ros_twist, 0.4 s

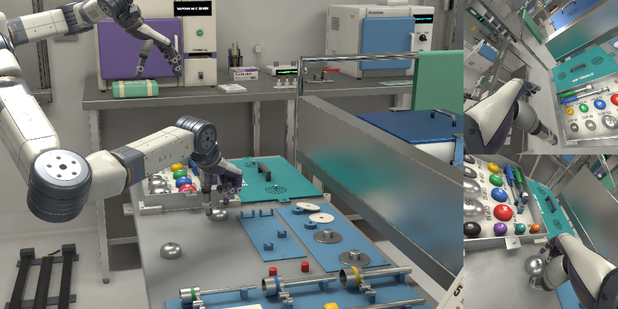R 515 -334 33, 0 0 -100, 87 50 0, 37, tips 15 11 124, 15 83 125, 6 43 74, -10 40 66, -22 39 59. L 520 32 293, 0 0 -100, -100 0 0, 96, tips 15 12 123, 21 -106 124, 4 -106 125, -13 -107 122, -28 -104 102. Base. Camera -30 -1433 526, 45 85 -29, 88 -47 -1

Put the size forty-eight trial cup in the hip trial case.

right_twist: {linear: {x: 0.001, y: 0.000, z: -0.035}, angular: {x: 0.00, y: 0.00, z: 0.00}}
right_gripper: {position: 0.030}
right_thumb: {thumb_x: 0.000, thumb_y: 0.013, thumb_z: 0.000}
right_index: {index_x: 0.000, index_y: -0.013, index_z: 0.000}
right_middle: {middle_x: 0.000, middle_y: 0.000, middle_z: 0.000}
right_ring: {ring_x: 0.000, ring_y: 0.000, ring_z: 0.000}
right_little: {little_x: 0.000, little_y: 0.000, little_z: 0.000}
left_twist: {linear: {x: 0.000, y: 0.000, z: 0.000}, angular: {x: 0.00, y: 0.00, z: 0.00}}
left_gripper: {position: 0.096}
left_thumb: {thumb_x: 0.000, thumb_y: 0.000, thumb_z: 0.000}
left_index: {index_x: 0.000, index_y: 0.000, index_z: 0.000}
left_middle: {middle_x: 0.000, middle_y: 0.000, middle_z: 0.000}
left_ring: {ring_x: 0.000, ring_y: 0.000, ring_z: 0.000}
left_little: {little_x: 0.000, little_y: 0.000, little_z: 0.000}
cmd_vel: {linear: {x: 0.000, y: 0.000}, angular: {z: 0.000}}
